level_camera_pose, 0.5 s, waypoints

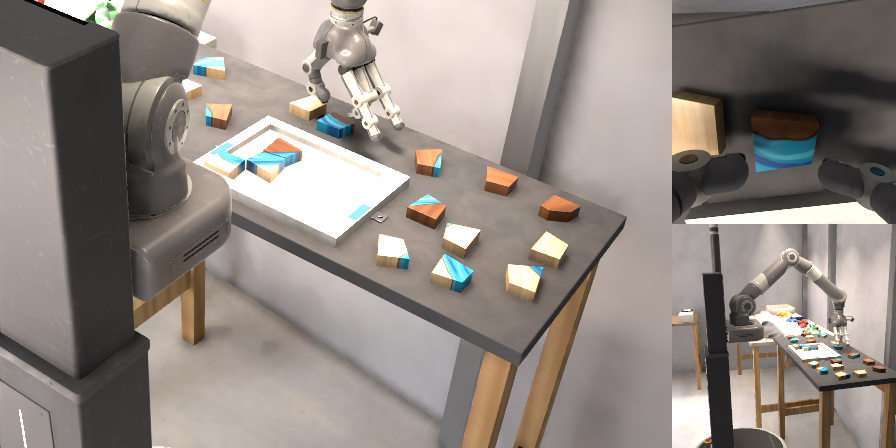R 78 875 1561, 0 100 0, 71 0 -70, 47, tips 0 -36 158, 30 125 157, 0 34 160, -30 124 157. Base. Camera 926, 5 59 81, 100 -9 0
R520719640500600500571500430047t500500500i500500500m500500500r500500500 B500500500

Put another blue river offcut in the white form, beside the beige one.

R519726640500600501572500431047t500501500m500499500
